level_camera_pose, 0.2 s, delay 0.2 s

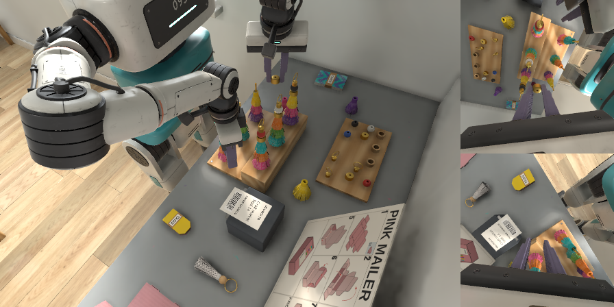R -52 631 448, 0 100 0, -23 0 97, 33. L 76 507 612, 4 97 25, -99 1 13, 23. Base. Camera 773, -7 81 59, 100 8 0
R487658362500600500477500597033 L519627403504597525401501513023 B500500500

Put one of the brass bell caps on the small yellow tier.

L508636420502597526400500505021
